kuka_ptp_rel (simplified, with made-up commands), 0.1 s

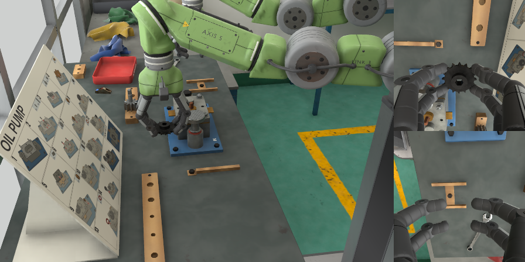R joints 22 -20 85 51 113 156 91, 455 -347 115, 0 0 -100, 100 1 0, 32, tips 18 -24 130, 18 24 130, -18 24 130, -18 -24 130. L joints -18 13 64 32 56 -142 -106, 566 39 112, -1 -1 -100, 100 1 -1, 33, tips 19 24 146, 18 -25 146, -18 -25 146, -18 25 146. Torso joints 836. Base. Camera 584 834 606, -10 -84 -54, -99 12 -2

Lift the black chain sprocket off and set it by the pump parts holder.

R: PTP_REL {A1 -3.14, A2 -0.22, A3 -0.43, A4 0.97, A5 -0.93, A6 1.01, A7 2.22}
R: GRIP(32.2)
L: PTP_REL {A1 2.07, A2 1.43, A3 -2.73, A4 0.50, A5 -1.14, A6 1.56, A7 -3.22}
L: GRIP(18.3)
